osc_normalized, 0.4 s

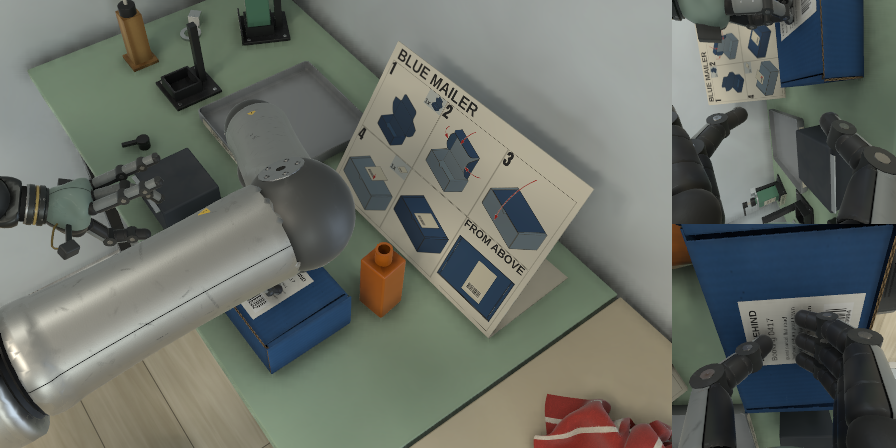R 532 -71 99, 0 0 -100, -100 7 0, 20, tips 0 -20 145, 23 19 146, 0 18 147, -23 18 147. L 418 108 163, 80 -44 -41, -36 19 -91, 69, tips 0 44 145, 23 -101 130, 0 -43 146, -23 -103 129. Base. Camera 179 -617 1041, 40 47 -79, 75 -66 0

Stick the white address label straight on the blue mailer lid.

[-0.195, 0.015, 0.012, 0.000, 0.000, 0.000, 0.68, 0.000, 0.000, 0.000, 0.000, 0.000, 0.000, 0.000, 0.000, 0.000, 0.000, 0.000, 0.000, -0.003, 0.002, -0.001, 0.000, 0.000, 0.000, -0.11, 0.000, 0.000, 0.000, 0.000, 0.000, 0.000, 0.000, 0.000, 0.000, 0.000, 0.000, 0.000, 0.000, 0.000, 0.000]
